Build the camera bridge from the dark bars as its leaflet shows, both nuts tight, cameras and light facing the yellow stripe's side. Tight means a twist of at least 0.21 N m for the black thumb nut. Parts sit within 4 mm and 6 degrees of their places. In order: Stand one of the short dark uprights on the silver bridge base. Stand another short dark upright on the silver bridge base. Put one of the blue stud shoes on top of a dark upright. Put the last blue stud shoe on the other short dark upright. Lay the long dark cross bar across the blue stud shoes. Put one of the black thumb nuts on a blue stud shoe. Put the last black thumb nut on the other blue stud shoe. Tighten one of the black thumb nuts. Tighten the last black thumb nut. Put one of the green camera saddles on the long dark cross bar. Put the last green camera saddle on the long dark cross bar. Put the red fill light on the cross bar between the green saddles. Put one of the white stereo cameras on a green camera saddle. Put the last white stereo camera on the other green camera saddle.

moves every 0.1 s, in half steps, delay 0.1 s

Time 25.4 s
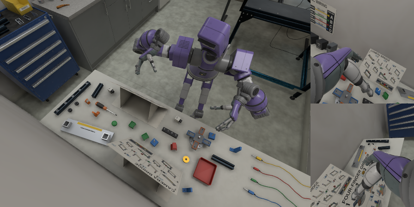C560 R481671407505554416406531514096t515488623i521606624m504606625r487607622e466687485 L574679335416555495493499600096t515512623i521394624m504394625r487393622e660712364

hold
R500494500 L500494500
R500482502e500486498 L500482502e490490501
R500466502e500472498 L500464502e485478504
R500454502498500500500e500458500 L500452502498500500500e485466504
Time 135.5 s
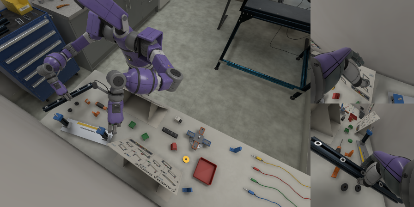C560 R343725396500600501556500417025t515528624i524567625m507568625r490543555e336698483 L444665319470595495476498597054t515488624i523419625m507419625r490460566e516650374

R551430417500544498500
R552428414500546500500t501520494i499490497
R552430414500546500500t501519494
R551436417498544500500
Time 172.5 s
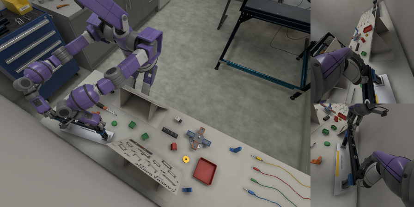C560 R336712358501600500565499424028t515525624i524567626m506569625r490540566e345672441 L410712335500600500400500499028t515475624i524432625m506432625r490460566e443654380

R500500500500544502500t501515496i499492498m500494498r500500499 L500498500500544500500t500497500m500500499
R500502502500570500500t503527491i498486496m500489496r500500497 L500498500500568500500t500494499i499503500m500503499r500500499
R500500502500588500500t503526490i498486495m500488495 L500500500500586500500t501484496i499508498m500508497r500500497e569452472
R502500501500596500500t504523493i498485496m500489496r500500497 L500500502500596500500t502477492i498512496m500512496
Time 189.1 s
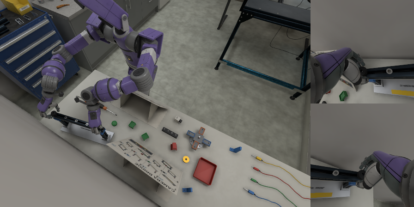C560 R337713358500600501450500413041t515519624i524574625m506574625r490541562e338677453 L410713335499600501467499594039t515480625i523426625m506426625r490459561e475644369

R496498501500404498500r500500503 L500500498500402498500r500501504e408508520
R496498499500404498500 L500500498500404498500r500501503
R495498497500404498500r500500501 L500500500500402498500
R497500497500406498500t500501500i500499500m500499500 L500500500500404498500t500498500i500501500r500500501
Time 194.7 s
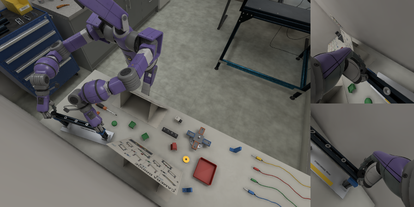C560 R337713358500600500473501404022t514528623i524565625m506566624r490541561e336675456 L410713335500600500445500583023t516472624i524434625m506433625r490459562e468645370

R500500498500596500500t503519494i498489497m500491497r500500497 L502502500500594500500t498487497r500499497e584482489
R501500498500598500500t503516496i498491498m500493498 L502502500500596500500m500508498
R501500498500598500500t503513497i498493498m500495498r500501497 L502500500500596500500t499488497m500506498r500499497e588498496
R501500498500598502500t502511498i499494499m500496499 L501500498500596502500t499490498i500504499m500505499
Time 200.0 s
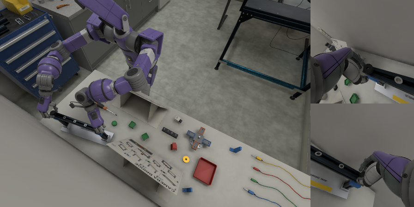C560 R337713358500600500461500408023t517529624i523565625m507568626r490543555e336674455 L413713335502600500452501588038t515480625i525428625m506426626r490460566e471644370

Rt499497500i500503500m500502500 Li500504499
Rt499495500i500505500m500504500r500500501 Li500504499
R500500500t498489500i500509500m500508499r500498505 Li499496501
Rm500506499r500497506 Li499494502
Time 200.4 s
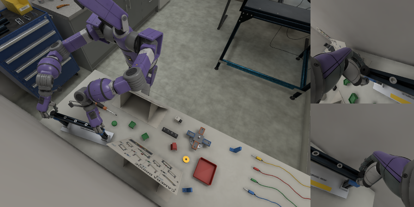C560 R337713358500600500461500408031t516524624i523570625m507572626r490543556e336674455 L411713335501600500453501588041t515482625i525430624m506423625r490460566e471644370

Rt499494500r500498507 Li499494502
Rt500499500r500499505
Ri500501500r500500504 Li500499500
hold
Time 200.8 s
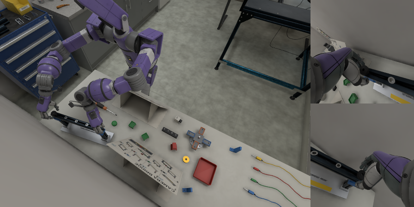C560 R337713358500600500461500408044t515517624i523576625m507577625r490540564e336674455 L412713335501600500453501588044t515482625i523424626m506423625r490460566e471644370

hold
R500498502500478500500t500502500m500499500 L496498499500478500500t500498500i500501500m500501500
R499496502500454500500t500507499i500497500m500497499r500500499 L491496496500454502500t500493499i500503499m500503499r500500499
R495498503500432500500t500502500i500498500m500498500r500500501 L491498496500432502500t500498500i500502500m500502500r500500501
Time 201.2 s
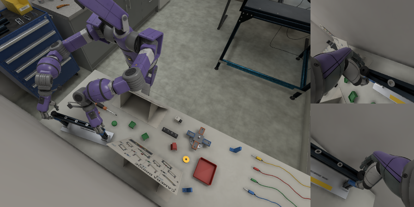C560 R337712358500600500477500403041t515520624i523576625m507575625r490540565e335674456 L411712335500600500439500579040t515480624i524425625m506424625r490460566e466645370

R496500501502416500500t500505500i500497500m500497500r501500500 L496502499500416500500e427524521
R498500500500406500500t499498500i501500500m500500501r500500501 L498502500500408500500r500500501
R498498499498410500500t500501500i500498500m500498500 L500500498500412500500t500498500i500503500m500503500
R500500498500424500500t500504500i500496500m500495500 L502500500500426500500t500495500i500505500m500505500
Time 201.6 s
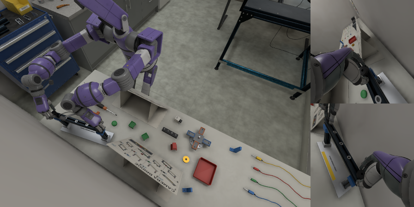C560 R336712358500600500548500412036t515522624i524573625m507573625r490540566e338673451 L410712334500600500402499519036t515479624i524427625m506427625r490460567e450652376

R502500500500442500500t500504500i500495500 L502500500500446498500i500505500m500505500
R502500500500466500500t500504500i500495500m500495500 L501500498500470498500t500495500i500505500m500505500
R500500500500492500500t500501500i500498500m500499500 L500500500500492500500t500497499i500502499m500502499r500500499
R498500500500522502500t500509498i499497499m499496499r500500499 L500500500500522500500t501485496i499508498m500507497r500500498
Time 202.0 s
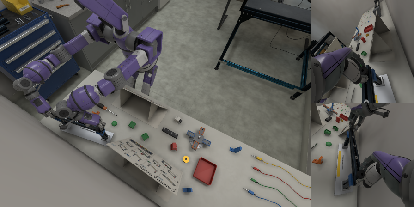C560 R337712358501600500564500423028t515525624i524568625m507568625r490540566e344670443 L410712334500600501400500500027t515474624i524432625m506432625r490460566e442656380

R500502502500548502500t501521494i499492498m499491497r500500497 L500500500500548500500t502480494i499510497m499509496r500500497
R500500502500570500500t503529489i498487496m499487494e458514562 L500500500500570500500i499511497r500500497e564460469
R500500502500584500500t503525491r500500497 L500498500500584500500t501478492i498513496m500511496r500500497
R502500501500592500500i498487497m500486495r500500497 L502498501500592500500t501476491i498514496m500511496r500500497
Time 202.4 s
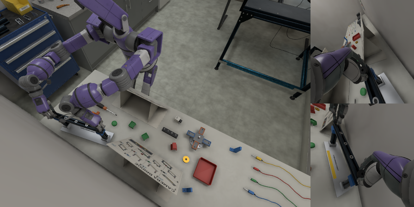C560 R337712359500600501522501403022t515529623i523566625m506567625r490540563e336673454 L410712334501600500411500546022t516470623i524433625m506434624r490460563e455649374

R502500500500596500500t503522493i499488497 L502500501500594502500t501477492m500511496r500500497
R502500500498596499500t503520493i499489497m500488496r500500497 L502500501500594502500t501478493r500500497e580470482
R502502500498596499500t503517495i499492498m500491497r500501497 L500500500500596500500t501481493i498512497m500510497r500499497
R501500498500598500500t502513497i499494499m500493498 L500500502500598500500t501483495i499510498m500508498r500499497
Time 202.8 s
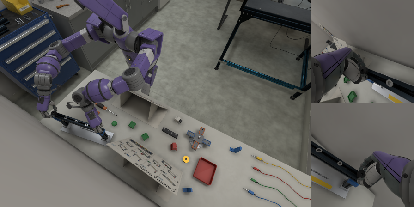C560 R337712359501600500452500412023t515529624i524566625m506567625r490540559e336673454 L410712334501600500464501593022t516471624i524433625m506434624r490459559e473643369

R501500498502598500500t502510498i499496499m500494498r500501497 L500500502502596500500t500486496i499508498m500506498e589492494
R501502498500598500500t501508498i499497499m499495498r500501498 L502500500502596501500t500488496i499507498r500499498
R500502498500600500500t502506499i499498499m499496499r500501498e560490427 L502500500500598502500t500490498i499506499m500504499e585504501
R500500500502598500500r500502499 L502500500500596502500t500491498r500499499
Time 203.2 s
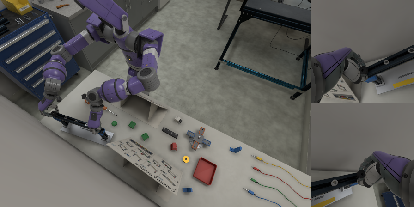C560 R337712358501600499406500467024t515527624i523566625m506567625r490542556e346672441 L411712335501600500536500593023t516471624i524433625m506434625r490458556e492643369

R500500500502596501500t502509498i500497499m500495498 L502500500502592500500t500490498
R502502500502582501500t502511497i500496499m500494498 L501502498502580500500t499491497
R502502500502564500500t502512497i500495499m500493498 L500502498500564502500t499492498i499505499m500503499e519510501
R500500502502540500500t502513497i499494499 L500500498500538502500t499493498
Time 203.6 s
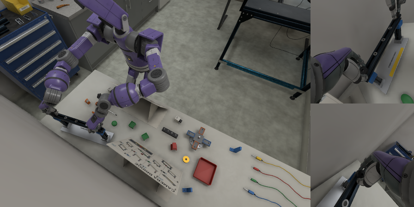C560 R337712358500600499405500530024t515528624i524566625m506567625r490543556e362669427 L411712335500600499585500553023t515472624i524433626m506433625r490457556e500645369

R500500502502518500500t502513497m500492498 L500500498500516502500t500493498
hold
Rt502511497i499495499m500494498 Lt500492498
Rt501509498i499496499m500495498
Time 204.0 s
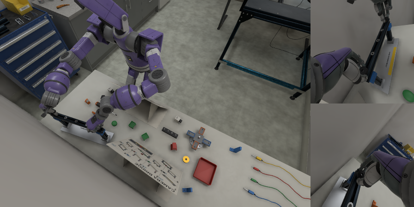C560 R337712358500600500406500534024t515528624i523566625m506566625r490543556e365668425 L411712334500600500587501550024t515472624i524433626m506434625r490457556e501646369

R502500500500484500500t501504499i500498499m500498499 L500500502501484498500t500496499i500502499m500501499
R502500500500462500500t499500500i501500500m499500500 L500500502501460498500t500501500i500499500m500499500
R499502502500436500500t500499500i500501500m500501500e425518554 L499500502500436500500m500499500e483498496
R499502502500416500500t499499500i500502500m500502500 L499500502498416500500t501502500i500498500m500499500
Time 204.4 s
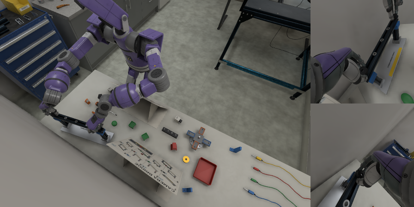C560 R337712358500600500400500499027t516526624i524568625m506568625r490543556e356670431 L411712335500600501564499577027t514474624i524432626m506432625r490457556e499645369

R499502502500404498500t499498500i499502500m500503500 L498500500498404500500t501502500i500498500m500498500
R500502502500400498500t500496500i500503500m500504500 L496500499500402500500t501504500i500496500m500496500
R499500502500402498500t500494500i500505500m500505500r500498504e440500571 L498500499500402500500t500505500i500494500m500494500r500502504e417496497
R499500502500402498500i500505500r500497506 L498502500500400498500t500505500i500496500m500496500r500503506
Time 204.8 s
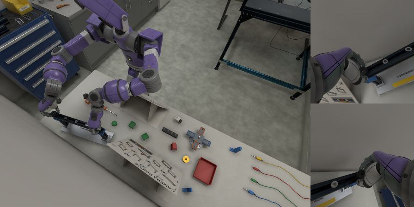C560 R337713358500600500420500440034t515522624i524571625m506572625r490543557e341673447 L411713335499600500506500600034t515477624i524428626m506428625r490458557e485645368

R498498500500400498500r500497507 L498500500500400498500r500502508
R498500500500402500500r500499505 L498500500501402498500e402506513
R498498499500404498500r500500504 L500500500501402498500r500500504
R498500499500406498500 L498500500500406498500e415518522
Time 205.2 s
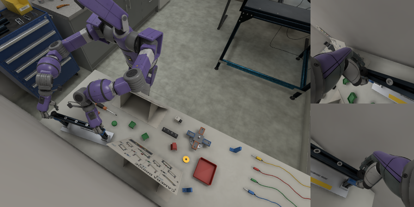C560 R337713359500600501481501402040t515520624i523574625m506574626r490540564e335673456 L410712334500600500436500577039t515480624i524426626m506426625r490460565e466647370

R496500499498406499500 L498502500500406500500
R498498499500406498500 L498500499500406500500
R498500499500416498500t500505500i500495500m500495500 L500502500501416498500t500496501i500506500m501504501
R499498496498430499500 L500502500500432498500
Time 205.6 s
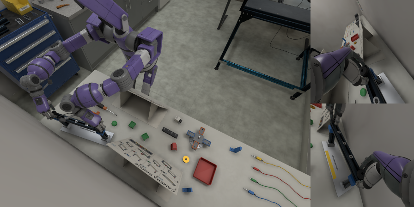C560 R337713358500600500552500415035t515522624i523572625m506571626r490540566e339672449 L410712334500600501401500514035t515479624i524429626m506428626r490460566e449654376

R500500500498452500500t500505500i500495500m500495500 L502500500500454500500t500496500i500506500m500505500
R502500500500476502500t500504500i500495500m500496500 L502500500500478500500t500495500i500504500m500506500
R500500500500506502500t500503499i500498499m500498499 L500500500500508500500t500495499i499503499m500503499
R498498500500536500500t501515496i499493498m500492497r500500498 L500500500498536500500t501486496i499507498m500506497r500499498e541476473
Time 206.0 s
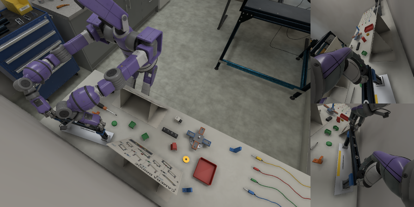C560 R337713358500600500563500422027t515526624i523567625m506568625r490540566e343670444 L410713334500600501400500502026t515474624i524433625m506432626r490460566e443657380

R499500502500560500500t502524492i499489497m500488495r500500497 L500498500498560500500t501485496i499507498m499507497r500500497
R500500502500578500500t503526491i499487497m500486495e462506559 L500498502500578500500t501484495i499508498m499507497r500500497
R502500501500592500500t503524492r500500497e471506549 L500498500500592500500t501482494i498510497m500509496r500500497
R502500501500596500500t503523493i498489497r500500497 L502498501500596500500m500509497r500500497
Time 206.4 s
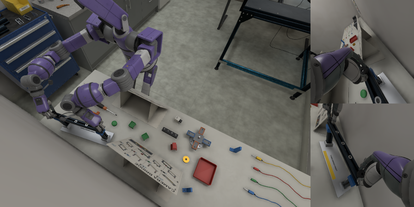C560 R337713359500600501513501401022t515529624i525565625m506566625r490540562e336673455 L410713334500600500416500555022t516471623i524434625m506433624r490460562e458649373

R502500500500598498500t503519494i498492497m500490496 L502500501502596500500t501481495i499512497m500510497r500500497e581468479
R502500500500598498500t503515496i498494498m500492497r500501497 L500498502502596500500t501481494i499512497r500499497
R501500498500600500500t503511497i499496499m500494498 L500498502500598502500t500482494i499511497r500499497
R501500498500600502500t502508498i499497499m499495498r500501497 L502500501500598502500t500485496i498508498m500507498e591488491
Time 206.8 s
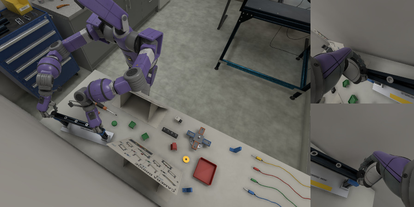C560 R337713358501600500443501418023t515528624i524565625m507567625r490541559e337673453 L410713335501600500475500597022t515471624i524435625m506434625r490459558e476644369

R501500498500598502500t502507499m499496499 L502500500500596500500t500489497i499506498m500505498r500499498
R502500500500598500500i499497499r500501498 L500498500502596500500t499491498i499505499m501504499
R502500500500598500500t502511497i499495499m500494498e565486425 L502500500502596501500t499493498i499505499r500499499e578506505
R501500498502596500500r500501499 L502500500500594502500t499494499m500504499r500499499
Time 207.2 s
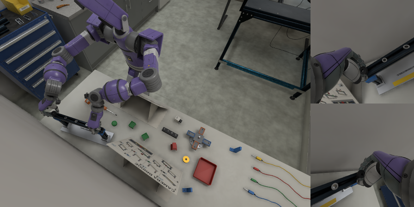C560 R337713358500600499401500486024t515528624i524566625m506567625r490542556e348672439 L411713335501600500553500585024t515472624i524434625m506433625r490458556e494644369

R501500498502590500500i499494499m500493498 L502500500500588502500t499495499i499504499m500503499
R502500500502574500500 L501500498502572501500
R502500501502552501500 L501500496502550501500i500503499r500500501
R500500502502526501500 L500500498500524502500t499495499m500502499
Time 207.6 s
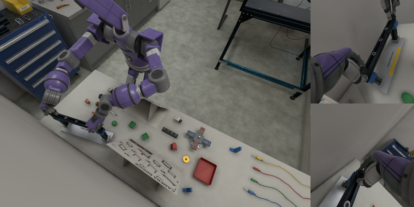C560 R337713358500600500406500533023t515528624i524565625m506566625r490543556e364668426 L411713334500600500586500551024t515473624i524434625m506433625r490457556e501647369

hold
Lt499494498m500503499r500500501
R502500501t502510498i499495499 Lt500493498i499504499
Rm500494498 Lt500492498m500504499r500500499
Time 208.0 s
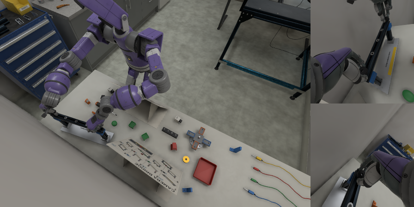C560 R337713358500600500406500534023t515527624i524566625m506566625r490543556e366668425 L411713334500600500586500550024t515473624i524434625m506433625r490457557e501647369

Lt500490497i499506498m500505498r500500499
R500500500500492498500t501506499i499497499m500497499 L500498500500492500500t500493499i500504499m500503499e496488501
R500500500500472498500t500501500i500499500m500499500 L500500500502472500500t500499500i500501500m500501500r500500501
R500500500500448500500t500499500i500501500m500501500 L499500502502448500500t500501500i500499500m500499500e485494498
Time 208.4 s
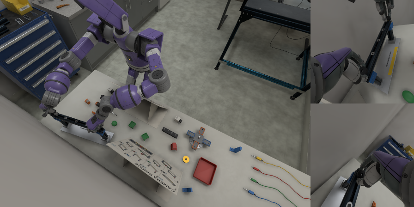C560 R337713358500600500402500520025t516526624i524566625m506567626r490543556e362669427 L411713334500600501578500562025t514473624i524434625m506433625r490457557e500645369

R499500502500422500500t500499500i500502500m500502500e415518563 L499500502500424498500t501502500i500498500m500498500e474504494
R499502502500408500500t499498500i500502500m500502500 L498500500498408499500t501502500i500497500m500498500
R499500502500404498500t499498500i500503500m500503500 L498498500498402500500t501503500i500497500m500498500
R500502502500400498500t499494500i500506500m500506500r500499503 L498500500500398500500t500505500i500494500m500495500r500501503e418494496
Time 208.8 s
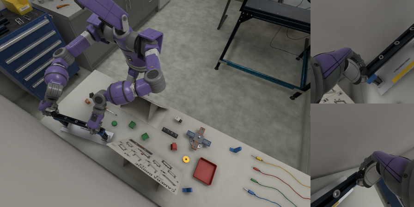C560 R337713358500600500407500462030t515524624i524569625m506569626r490543556e345673442 L411713335500600500531500595030t515476624i524431625m506430626r490457557e492646368

R499500502500400498500t500495500i500506500r500499505 L498500499500400500500r500501505
R499500502500400498500i500504500r500499506e456498563 L498500500500400498500t500503500r500502506
R498498500500402498500m501501500r500499506 L499502502501402498500i499499500r500501505e402502511
R498498499500402498500m501501500r500499505 L498502500501402498500r500501504
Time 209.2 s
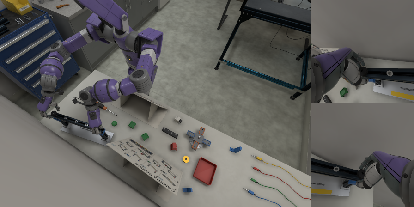C560 R337713359500600501458501409040t515520624i524574625m506574625r490541562e336673455 L410713335499600500458499591038t515480624i524426625m506426625r490459563e473646369

R496500499500406498500 L498500499500404498500t500501500e414518520
R496498499498408499500r500499502 L500500500500406498500
R498498499498408499500 L500502500502408500500
R497500497500410498500t500504500i500496500m500496500 L500502500502410500500t500497500i500503500m500504500
